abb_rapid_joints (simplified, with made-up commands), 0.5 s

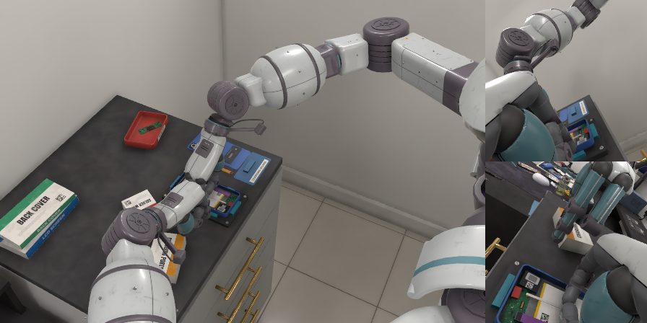R joints 95 44 -84 101 98 -51 -35, 679 -40 918, 1 6 -100, 13 99 7, 0, tips 24 49 133, 28 67 136, 9 54 82. L joints 87 51 -77 103 128 -47 -61, 631 44 965, -8 -44 -89, -4 90 -44, 0, tips 30 -55 100, 26 -60 154, 8 -54 93. Torso joints 477. Base. Camera 218 628 1911, 32 -60 -73, -88 -47 0
T_ROB_R: MoveAbsJ [94.9,44.1,-83.5,101.0,97.6,-50.5,-34.6], v10, fine, tool0;
T_ROB_R: g_MoveTo 0.0;
T_ROB_R: Set_thumb [24.3,48.6,133.1];
T_ROB_R: Set_index [27.8,66.7,136.0];
T_ROB_R: Set_middle [8.7,54.3,81.6];
T_ROB_L: MoveAbsJ [87.4,51.3,-76.7,103.1,128.5,-46.5,-61.3], v10, fine, tool0;
T_ROB_L: g_MoveTo 0.0;
T_ROB_L: Set_thumb [30.2,-54.8,99.7];
T_ROB_L: Set_index [25.8,-59.6,153.6];
T_ROB_L: Set_middle [8.0,-54.0,93.3];
Set_torso [477.4];
Set_base [0.0,0.0,0.0];

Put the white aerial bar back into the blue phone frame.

T_ROB_R: MoveAbsJ [94.7,45.0,-83.3,102.1,96.5,-49.0,-31.8], v10, fine, tool0;
T_ROB_R: Set_thumb [26.0,57.2,128.9];
T_ROB_R: Set_index [29.5,57.5,131.0];
T_ROB_R: Set_middle [8.7,55.4,79.9];
T_ROB_L: Set_thumb [30.2,-55.1,99.8];
T_ROB_L: Set_index [25.6,-59.6,153.9];
T_ROB_L: Set_middle [8.9,-53.7,93.4];
Set_base [0.0,-0.1,0.0];
